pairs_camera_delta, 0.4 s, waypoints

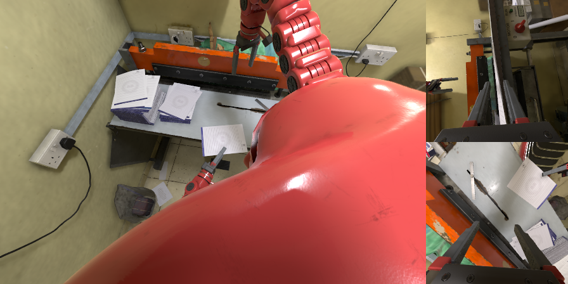R 125 -314 677, 0 44 90, -83 51 -25, 80. L 52 46 790, 55 -72 42, -3 48 88, 29. Camera 733, 0 -43 -90

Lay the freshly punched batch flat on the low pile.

R: position x=+0 y=+0 z=+0 | L: position x=+11 y=-12 z=+6 rotation rx=-0.4 ry=-0.3 rz=+0.3
